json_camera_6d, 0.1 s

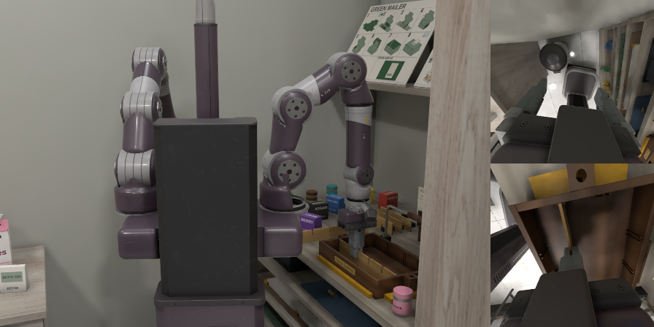R 305 243 1449, 2 98 21, 93 -9 34, 3. L -255 86 1759, 1 98 22, 100 -1 2, 94. Base. Camera 605, -1 -97 -22
{"right": {"position": [0.305, 0.243, 1.449], "rotation": [-0.356, -0.192, 0.915, 0.934, -0.090, 0.345], "gripper": 0.003}, "left": {"position": [-0.255, 0.086, 1.759], "rotation": [-0.018, -0.221, 0.975, 1.000, -0.014, 0.015], "gripper": 0.094}, "base": [0.000, 0.000, 0.000]}

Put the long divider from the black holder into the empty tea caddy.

{"right": {"position": [0.305, 0.243, 1.450], "rotation": [-0.356, -0.191, 0.915, 0.934, -0.090, 0.345], "gripper": 0.014}, "left": {"position": [-0.255, 0.086, 1.759], "rotation": [-0.018, -0.220, 0.975, 1.000, -0.014, 0.015], "gripper": 0.094}, "base": [0.000, 0.000, 0.000]}
